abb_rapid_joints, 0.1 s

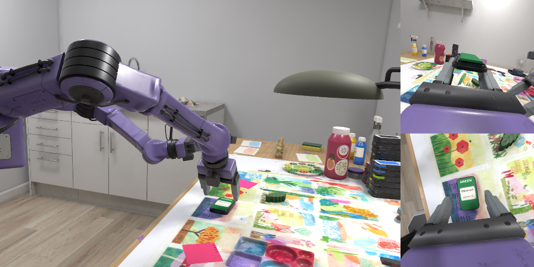R joints 125 54 30 89 123 38 -44, 614 -329 55, 41 34 -85, 63 -78 0, 78. L joints 82 1 67 62 147 -55 -22, 689 -149 158, 80 -54 24, -56 -83 0, 55. Torso joints 681. Camera 126 -1065 395, 48 86 -19, 88 -48 5
T_ROB_R: MoveAbsJ [124.6,53.6,30.4,89.0,123.1,38.5,-44.0], vmax, fine, tool0;
T_ROB_R: g_MoveTo 77.7;
T_ROB_L: MoveAbsJ [81.9,0.6,66.8,62.4,147.3,-55.3,-21.6], vmax, fine, tool0;
T_ROB_L: g_MoveTo 54.7;
Set_torso [681.2];

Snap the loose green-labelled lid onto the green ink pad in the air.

T_ROB_R: MoveAbsJ [117.0,50.5,34.2,84.6,125.5,35.5,-45.0], vmax, fine, tool0;
T_ROB_L: MoveAbsJ [81.9,0.6,66.8,62.5,147.3,-55.4,-21.6], vmax, fine, tool0;
T_ROB_L: g_MoveTo 44.9;
